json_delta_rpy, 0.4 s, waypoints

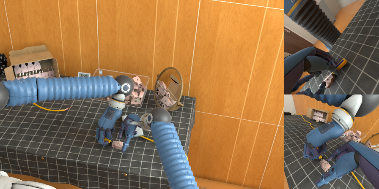R 708 -289 659, -21 45 -87, 91 42 0, 48, tips 15 -16 143, 15 61 142, 7 34 80, -8 23 71. L 714 -225 636, 1 1 -100, 96 -27 1, 11, tips 14 -28 145, 24 -55 143, 6 -52 142, -9 -36 58. Camera -521 -616 1936, 76 15 -64, 22 -97 3

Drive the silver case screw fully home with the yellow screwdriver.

{"right": {"position": {"x": 1.4, "y": 0.7, "z": 0.0}, "rotation": {"roll": -3.5, "pitch": -1.4, "yaw": 1.8}, "grip": 0.36, "thumb": {"thumb_x": -0.1, "thumb_y": 5.1, "thumb_z": 0.7}, "index": {"index_x": 0.0, "index_y": -3.0, "index_z": 0.0}, "middle": {"middle_x": 0.1, "middle_y": 0.5, "middle_z": 0.6}, "ring": {"ring_x": 0.0, "ring_y": 8.0, "ring_z": -1.0}}, "left": {"position": {"x": 7.5, "y": 31.7, "z": 1.5}, "grip": 0.00, "thumb": {"thumb_x": 3.5, "thumb_y": -27.1, "thumb_z": -3.0}, "index": {"index_x": -3.2, "index_y": 16.0, "index_z": -7.0}, "middle": {"middle_x": -0.7, "middle_y": 10.8, "middle_z": -5.8}, "ring": {"ring_x": 0.0, "ring_y": 0.7, "ring_z": -0.2}}}
